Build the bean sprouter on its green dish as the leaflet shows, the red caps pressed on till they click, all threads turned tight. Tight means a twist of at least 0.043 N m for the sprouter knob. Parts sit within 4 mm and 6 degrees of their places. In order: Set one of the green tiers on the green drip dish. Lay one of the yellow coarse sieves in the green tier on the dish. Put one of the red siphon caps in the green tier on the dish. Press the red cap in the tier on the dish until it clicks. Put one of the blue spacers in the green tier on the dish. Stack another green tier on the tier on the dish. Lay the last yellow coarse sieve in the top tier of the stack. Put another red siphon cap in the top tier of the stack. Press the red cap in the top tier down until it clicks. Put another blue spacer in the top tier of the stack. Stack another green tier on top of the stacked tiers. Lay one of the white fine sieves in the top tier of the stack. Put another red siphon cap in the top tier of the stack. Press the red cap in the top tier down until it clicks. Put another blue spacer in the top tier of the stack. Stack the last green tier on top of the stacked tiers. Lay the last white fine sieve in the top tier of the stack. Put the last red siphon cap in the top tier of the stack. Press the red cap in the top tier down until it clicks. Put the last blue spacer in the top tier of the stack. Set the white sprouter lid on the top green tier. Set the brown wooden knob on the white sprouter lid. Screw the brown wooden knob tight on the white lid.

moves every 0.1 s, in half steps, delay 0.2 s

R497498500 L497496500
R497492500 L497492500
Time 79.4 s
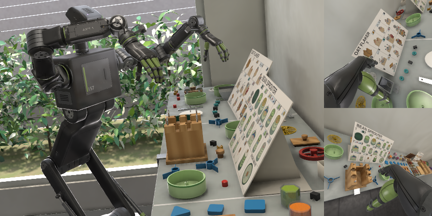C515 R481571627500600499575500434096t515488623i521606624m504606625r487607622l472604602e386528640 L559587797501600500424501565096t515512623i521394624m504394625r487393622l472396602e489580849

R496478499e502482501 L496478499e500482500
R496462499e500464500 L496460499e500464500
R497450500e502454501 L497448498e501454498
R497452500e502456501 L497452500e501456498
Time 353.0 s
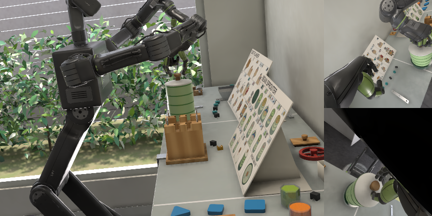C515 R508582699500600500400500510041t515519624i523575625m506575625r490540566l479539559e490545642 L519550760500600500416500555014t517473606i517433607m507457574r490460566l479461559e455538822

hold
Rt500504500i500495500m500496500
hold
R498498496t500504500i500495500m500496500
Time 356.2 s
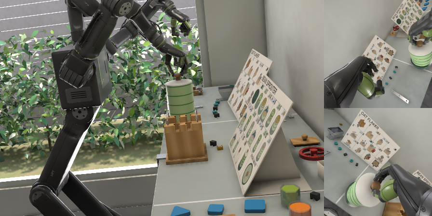C515 R509582699500600501600500498021t515527624i525563625m506565625r490542556l478542551e463500632 L519550760500600500416500555014t517473606i517433607m507457574r490460566l479461559e455539822

R494506498497578500500e539538554
R494506498499556502500e541542529
R494506498499530502500
hold
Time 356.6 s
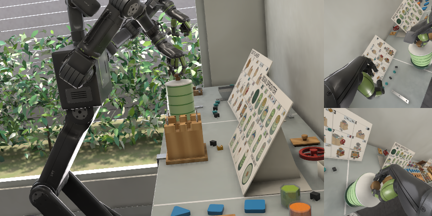C515 R509582699500600500576500435021t515527624i525563625m506565624r489542555l478542551e468503647 L519551760500600500416500555014t517473606i517433607m507457574r490460566l479461559e456539822

hold
hold
R494502498t503520494i497490497m499491497
Rt501505499i499498499m500498499
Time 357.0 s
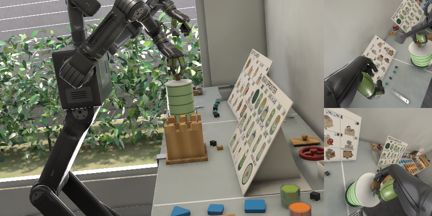C515 R509582699500600501566500425021t516527624i525563625m506565624r489542555l478542551e470506649 L519551759500600500416500555014t517473606i517433607m507457574r490460566l479461559e455539822

Rt500499500i500501500m500501500
R494502498499496502500t499497500i501503500m501504500
R497500498499476502500t499494500i500507500m500506500r500500501l500500501
R497500498500452500500t499491500i500511500m500510500r500500503l500498504
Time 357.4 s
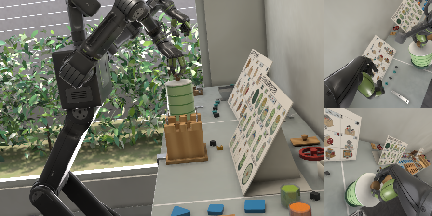C515 R509582699500600500566500425024t516526624i525565625m506566625r489542555l478542551e470506649 L519551759500600500416500555014t517473606i517433607m507457574r490460566l479461559e455539822

R497498498500426500500t499494500i499508500m500506500r501497505l501497504
R497498498500408500500t500498500r500498506l501499503
R498498499501400498500i499500500r500499503l501500502e499522403
R498498499503398500500r500500502l500500502
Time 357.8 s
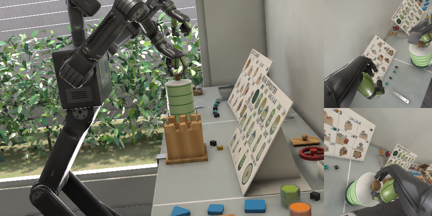C515 R508583699499600500588500452042t515518624i525575625m506575625r490541559l478540554e471506641 L519551760500600500416500555014t517473606i517433607m507457574r490460566l479461559e455539822

R498496499502400501500r500500502e499544403
R498496499500402500500r500500502l500500502
R498498499501408498500m500500501r500500502
R497498498501414498500r500500502l501500502e506556444
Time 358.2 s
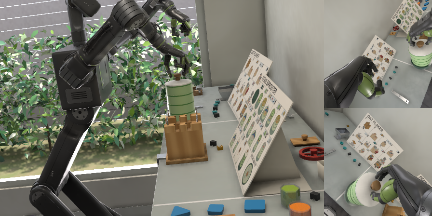C515 R508583699499600500599501517041t515518624i524575625m507575625r490540562l478540556e470513619 L519550759500600500416500555014t517473606i517433607m507457574r490460566l479461559e455539822

R497498498500418500500r500500502
R498496499500418500500e529590472
R500498497503418500500l500500501e539614485
R499500494502414501500
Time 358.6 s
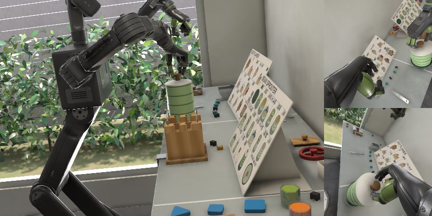C515 R508583699500600499560501580041t515518624i524575625m507575626r490540565l479539558e472525607 L519550759500600500416500555014t517473606i517433607m507457574r490460566l479461559e455539822

R498498493500408500500
R497496498501402498500
R496498499501400498500
R496498499501398498500
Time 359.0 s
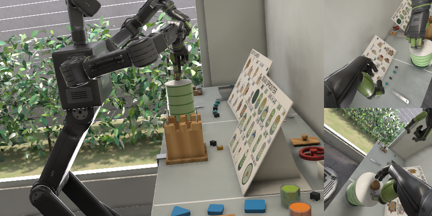C515 R508583698499600499508501600041t515518624i524575625m507575626r490540566l478539559e480545607 L519551759500600500416500555014t517473606i517433607m507457574r490460566l479461559e455539822

R498498499501398498500e532512589
R500500497501398498500
R498500496500400497500e519478596
R498500496498414499500e509462583
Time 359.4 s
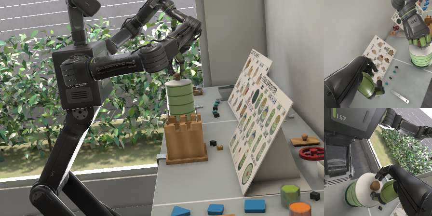C515 R508582699500600501430499572041t515518624i524575625m507575626r490540566l478539559e488551624 L519550759500600500416500555014t517473606i517433607m507457574r490460566l479461559e455539823

R497496498498434499500e502462565
R497498498500462497500
R498498496500486497500
hold
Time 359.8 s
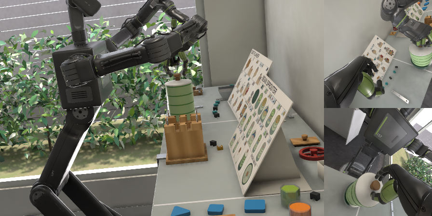C515 R508583699499600500401499515041t515518624i524575625m507575626r490540566l478539559e490545640 L519551760500600500416500555014t517473606i517433607m507457574r490460566l479461559e455539822

hold
Rt500503500i500496500m500496500
R498498499t500505500i500495500m500494500
Ri500495500m500494500
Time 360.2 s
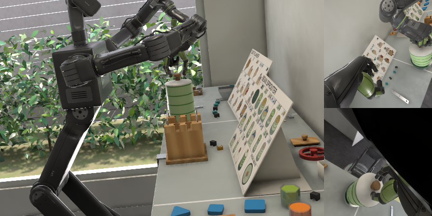C515 R508583698500600500400500509041t515518624i524575625m507575626r490540566l478539559e490545641 L519550759500600500416500555014t517473606i517433607m507457574r490460566l479461559e455539822

Rt500504500i500495500m500494500
Rt500504500i500495500m500494500
Rt500504500i500495500m500494499
Rt500504500i500495500m500499499
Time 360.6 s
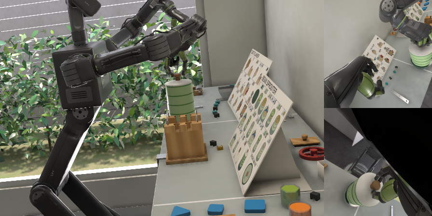C515 R508582698500600500400500509030t515523624i524569625m507568626r490540566l478539559e490545642 L519551760500600500416500555014t517473606i517433607m507457574r490460566l479461559e455539822

R498500496500504500500t500499500i500495500
R498500496500524500500t500506498i499497499m500495498
R497502498500548500500t501518495i499493497m499490496r500500498l501500498e495498458
R497502498500572500500t502524493i498491497m499488496r500500497
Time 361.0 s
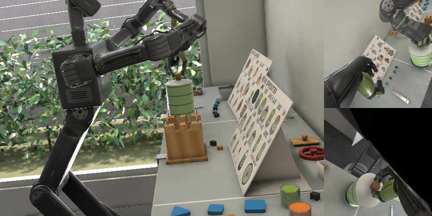C515 R509582698500600500401500510026t515524625i524564626m507566625r490540566l478539559e490545641 L519551759500600500416500555014t517473606i517433607m507457574r490460566l479461559e455539822

R497502498500592500500t503525493i498490497r500500497l501500497
R497502498500600500500t503526491i498489496m500487495r500500497e476496408
R497502498500602500500t503529489i498487495m500485494r500500497l500500498
R497502498500602500500t504530489i498486495r500500497l500500498e461476416
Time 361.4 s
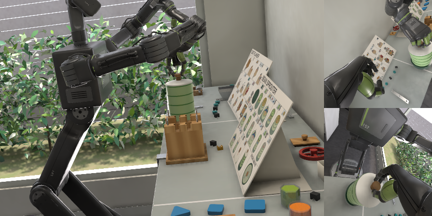C515 R509583698501600500419501558022t515526624i523563625m506565625r490540563l479539557e488545628 L519551759500600500416500555014t517473606i517433607m507457574r490460566l479461559e455539822

R497502498500602500500r500500497l500500498
R498502496500598500500m499484494r500501497l500501498e457450448
R498504496500594500500
R497504498500586500500r500501498l500501498e457418490
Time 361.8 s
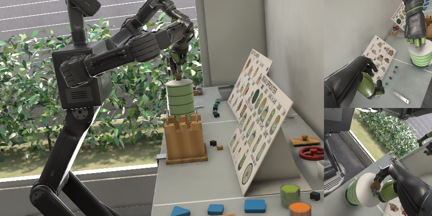C515 R509583698501600499473501596022t515527624i524563625m507565625r490540560l479540555e480539610 L519551759500600500416500555014t517473606i517433607m507457574r490460566l479461559e455539823

R497504498500580500500
R497504498500578500500e460406532
R497506498498576499500r499501499l500501499
R497506498497576500500
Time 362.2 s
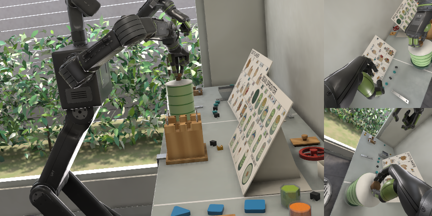C515 R509583698500600500546500589022t515527624i524563625m507565625r490541557l478541552e471522607 L519550759500600500416500555014t517473606i517433607m507457574r490460566l479461559e455539822

R495506496499580502500
R496506495497588500500r500502499
R496506495497596500500
R495506496498600499500e523496581
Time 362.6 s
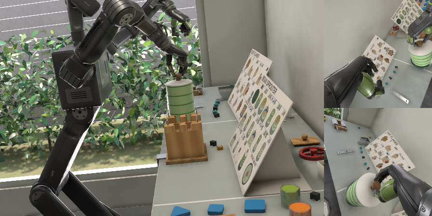C515 R509582698499600501587500549022t515527624i524563625m507565625r490542556l478542551e463505618 L519551759500600500416500555014t517473606i517433607m507457574r490460566l479461559e455539822

R495506496497602500500e538516578
R495506496499602502500
R494506498497594500500
R494506498497578500500e522522566
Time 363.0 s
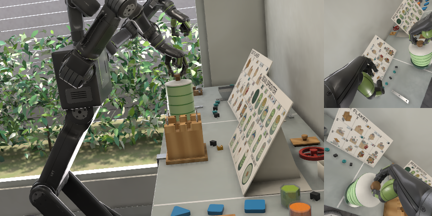C515 R509582698500600501597500477022t515527624i524563625m507564625r490543556l478542551e466502636 L519550760500600500416500555014t517473606i517433607m507457574r490460566l479461559e455539822

R494506498499554502500e533536533
R494506498499526502500
hold
hold
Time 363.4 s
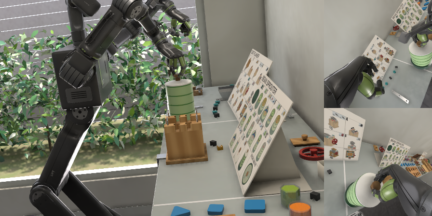C515 R509582698501600501569500427022t515527624i524563625m507565625r490543556l478542551e470505648 L519551760500600500416500555014t517473606i517433607m507457574r490460566l479461559e456539822

hold
R496504499t502519495i499491498m499491497
R496502499t500503500i500498500m500498500
Rt500498500i500502500m500501500
R494502498499496502500t500496500i499504500m500503500
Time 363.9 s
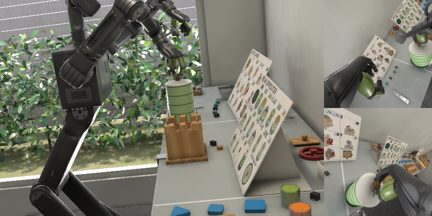C515 R509582698500600500566500425022t516527624i524563625m506565625r490543556l478542551e470505649 L519550759500600500416500555014t517473606i517433607m507457574r490460566l479461559e455539822

R496502499499476502500t500493500i500508500m500508500r500499501l500499501
R498500499500452500500t500492500i500510500m500510500r500500503l500500503
R497498498500426500500t500496500i500507500m500507500r500499504l500499504
R497498498500408500500m500502500r500498507l501497504
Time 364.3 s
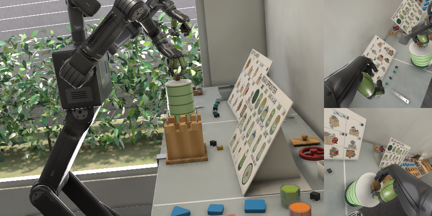C515 R508583699500600500575500434034t515521624i524570625m506571626r490543556l478541552e470506648 L519551760500600500416500555014t517473606i517433607m507457574r490460566l479461559e455539822

R497498498503400500500l501498505e499520403
R498498499503400500500r500500503
R498496499500400500500r500500502e499542403
R498498499500400500500t500501500r500500502l500500502
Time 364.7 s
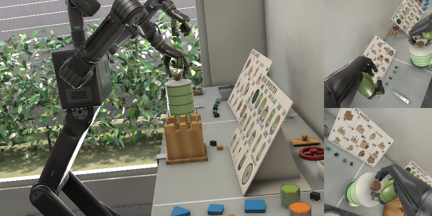C515 R508583699499600500600501498042t515518624i524575625m506575626r490541564l478539557e470508630 L519550759500600500416500555014t517473606i517433607m507457574r490460566l479461559e455539822

R498498499501406498500e501554427
R497498498503416500500r500499501
R497496498502420501500
R498496499500420500500l501500500e529590469
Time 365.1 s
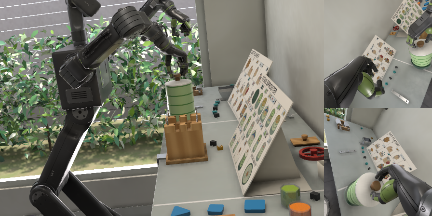C515 R508583699500600499576500565041t516519624i524575625m506575626r490541566l478539560e470518611 L519551759500600500416500555014t517473606i517433607m507457574r490460566l479461559e455539822

R498498499501420498500
R498500496500416500500
R496498495500410500500
R495498496501404498500
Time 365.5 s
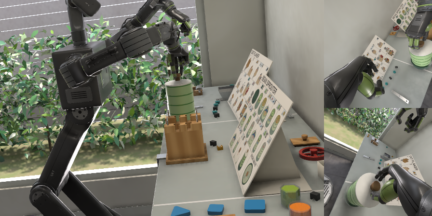C515 R508583699500600500526500596041t516519624i524575625m506575626r490540566l479539560e475535605 L519551759500600500416500555014t517473606i517433607m507457574r490460566l479461559e455539823

R497498498501400498500
R500498497501398498500e540526579
R500498497501398498500
R497498498501398498500
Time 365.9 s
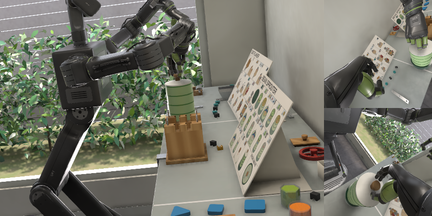C515 R508583698500600500456500590041t516519624i524575625m506575626r490540566l479539560e483547613 L519551759500600500416500555014t517473606i517433607m507457574r490460566l479461559e455539823

R498500496498398499500e521494597
R500498497498412499500e511474587
R498498499498432499500e504468569
R498498496498458499500
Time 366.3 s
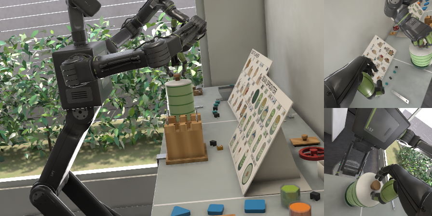C515 R508583698500600501409499542041t516519624i524575625m506575626r490540566l479539560e489549632 L519551759500600500416500555014t517473606i517433607m507457574r490460566l479461559e455539822

R498498496500484497500
hold
R498498496
hold
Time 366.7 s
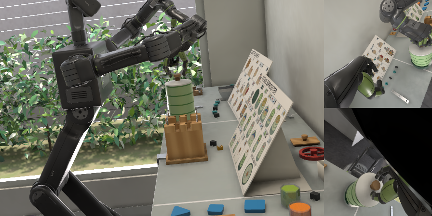C515 R508583698500600501400500509041t516519624i524575625m506575626r490540566l479539560e490545641 L519550759500600500416500555014t517473606i517433607m507457574r490460566l479461559e455539822

hold
Rt499505500i500495500m500494500
R494498501
Rt500505500i500495500m500494500
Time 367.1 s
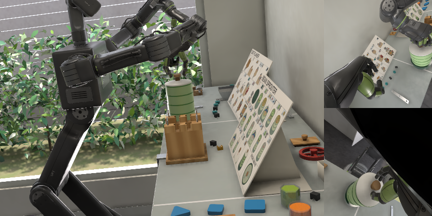C515 R508583698500600500400500509041t515519624i524575625m506575626r490540566l479539560e490545641 L519551759500600500416500555014t517473606i517433607m507457574r490460566l479461559e455539822

Rt500504500i500495500m500494500
Rt500504500i500495500m500494500
Rt500504500i500495500m500494500
Rt500499500i500495500m500500499
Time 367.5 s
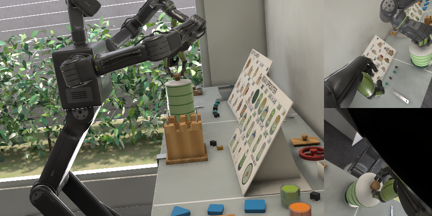C515 R508583698500600500400500509027t515525624i524568625m506567626r490540566l479539560e490545641 L519551759500600500416500555014t517473606i517433607m507457574r490460566l479461559e455539822

R500500497500504500500t500502500i500499500m500497499
R500502497500522500500t501514496i499495498m500492497r500500499l500500499e500498487
R498502499500548500500t502526492i498490496m499488495r500500497l500500497
R497502498500574500500t503526492i498489497m499488495l501500497e492500435
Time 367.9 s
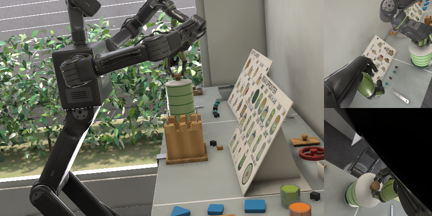C515 R508583699500600500401500513025t515524625i524565626m506565626r490540566l479539560e490545641 L519551759500600500416500555014t517473606i517433607m507457574r490460566l479461559e455539822

R498502496500592500500t503527490i498488496m499486494r500500497
R498502496500600500500t503530489i498486495m500485494r500500497l501501497e476492410
R497502498500602500500t503531489i498485495
R497502498500602500500r500500497l500500498e461474419
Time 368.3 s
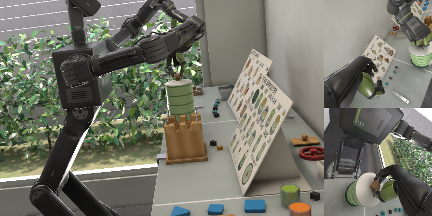C515 R508583699501600500425501566022t515527624i524564625m506564625r490540562l479539557e488545627 L519551759500600500416500555014t517473606i517433607m507457574r490460566l479461559e455539822

R498502496500602500500t504531488r500501497l500500498
R497502498500598500500e457448448
R498502499500594500500
R498504499500588500500r500501498l500501498e459422491
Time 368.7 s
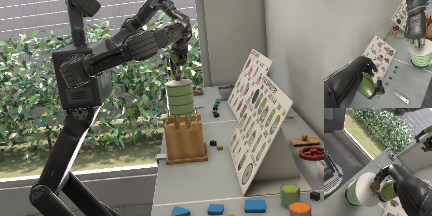C515 R509583698500600499491501600022t514527624i524564625m507564625r490540559l479540554e480539610 L519550759500600500416500555014t517473606i517433607m507457574r490460566l479461559e455539822

R497504498500580500500e456406514
R497504498500576500500
R497504498498576499500r499501499l500501499
R497504498498576499500
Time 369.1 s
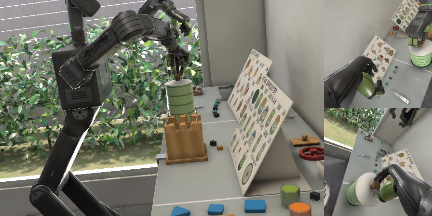C515 R509583698500600500552500585022t515527624i524564625m507564625r490541557l479541552e470521607 L519551759500600500416500555014t517473606i517433607m507457574r490460566l479461559e455539822

R497504498497580500500e473428578
R497504498499588502500
R497504498498596499500e501468587
R497504498498600499500e529504576
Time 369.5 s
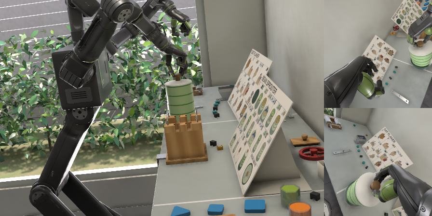C515 R508583698499600500591501541022t515527624i524564625m507564625r490542556l478542551e462504620 L519550759500600500416500555014t517473606i517433607m507457574r490460566l479461559e455539822

R497504498497602500500
R497504498499602502500
R496504499497594500500
R496504499497578500500e525524562
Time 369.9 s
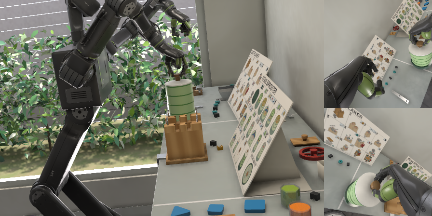C515 R508583698500600501595500468022t515527624i524564625m507564625r490542556l478542551e465500637 L519551759500600500416500555014t517473606i517433607m507457574r490460566l479461559e455539822

R496504499499554502500e535536530
R495504496499526502500
hold
hold
